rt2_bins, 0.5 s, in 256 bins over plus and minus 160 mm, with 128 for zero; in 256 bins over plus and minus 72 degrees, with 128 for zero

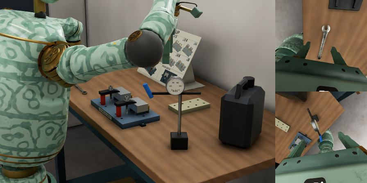R 397 -334 333, -1 0 -100, -61 -79 0, 110. L 371 384 68, 0 1 -100, 100 -7 0, 70. Base. Camera -329 -1454 716, 45 82 -35, 87 -49 -1

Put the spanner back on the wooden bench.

0 128 128 128 128 128 128 0 117 113 165 128 128 128 92 128 128 128
